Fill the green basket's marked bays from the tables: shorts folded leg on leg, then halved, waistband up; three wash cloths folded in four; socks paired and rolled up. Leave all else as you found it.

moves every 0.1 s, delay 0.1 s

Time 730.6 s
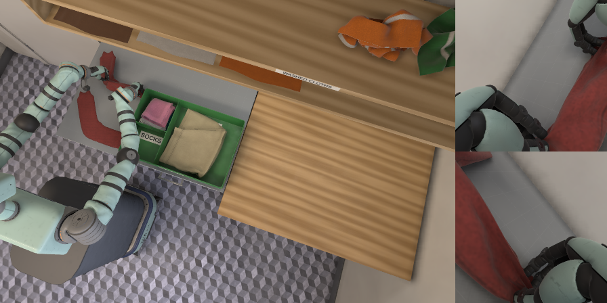C577 R382820400500600500525500597011t513534605i518563606m503551605e392770304 L343808415501600500431500428000t512468605i518457605m504458605e278773344

Rt501513494i499491498m500495498
Rt503523488i499481495m501490496
Rt504530484i499478493m501487495
Rt503527485
hold
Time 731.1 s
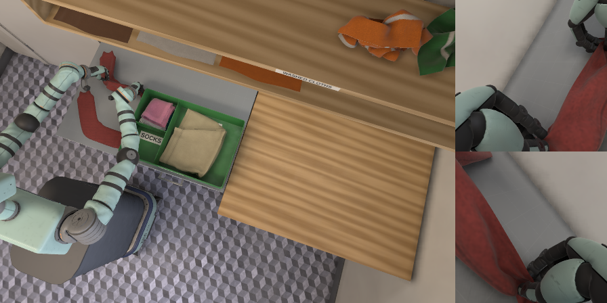C577 R382820400500600500525500597000t514542603i517556604m503551605e392770304 L343808415501600500431500428000t512468605i518457605m504458605e278773344

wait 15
R499501498
hold
hold
hold
R499493498
R499486498e503493502 L500498499
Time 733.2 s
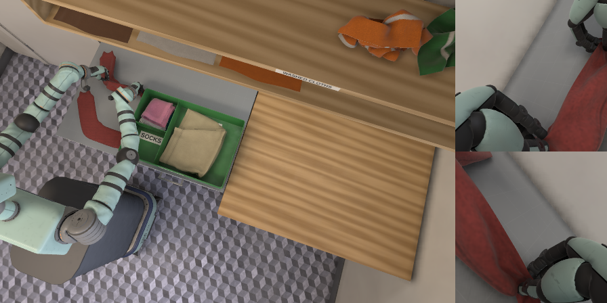C577 R382820400500600500525500597000t514542604i517556604m504551606e391770304 L343808415501600500431500428000t512468605i518457605m504458605e278773344

R499481499 L500496499
R499479499 L499495498
R498478498 L499495497
R497478499 L499495498
R497478501 L498491500
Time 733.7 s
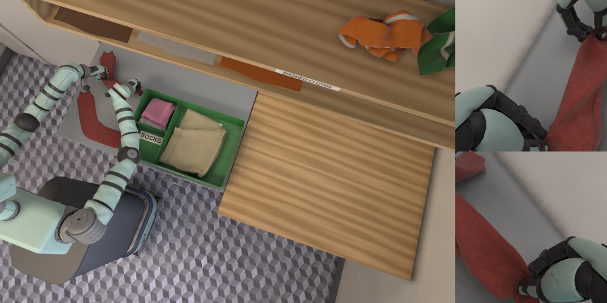C577 R381811400500600500525500597000t514542604i517556604m504551606e394767305 L343807415501600500431500428000t512468605i518457605m504458605e278773344

R497478502 L498487502
R496478503 L497483504
R495478504 L496480505
R494477505 L495477504
R494477505 L493476504
